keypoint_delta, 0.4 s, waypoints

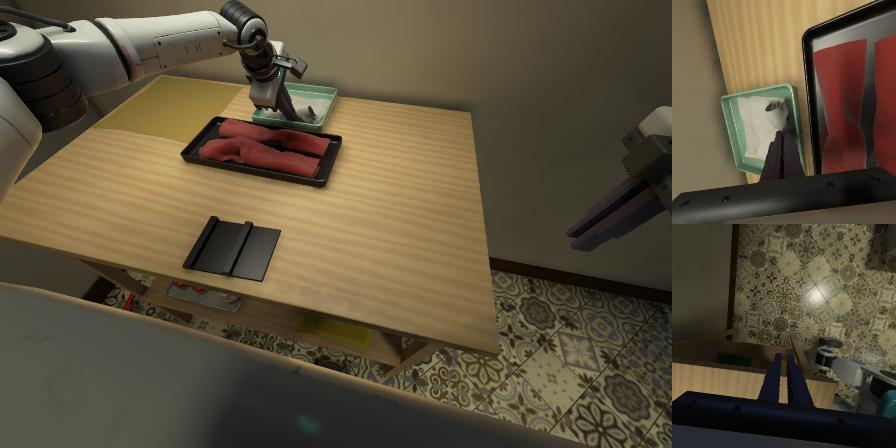R 364 320 206, -1 100 -1, -23 -1 -97, 11. L -123 385 640, 12 87 48, -20 50 -84, 2. Base. Head 14 54. Camera 423, 0 81 58, 100 0 0

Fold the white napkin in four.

R500500500 L500508499501495509500499501 B500500500
